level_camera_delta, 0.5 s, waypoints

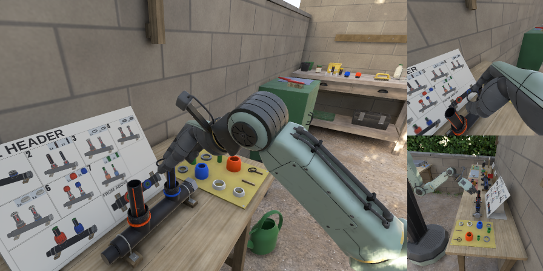R -82 266 420, -68 73 4, 6 -1 100, 20, tips 20 28 148, 20 81 150, 8 52 88, -13 49 77. Base. Camera 475, 1 43 90, 100 -2 0

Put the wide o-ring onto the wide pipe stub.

R465497475499498501499t500501500i500499500m500500500r500500500 B500500500
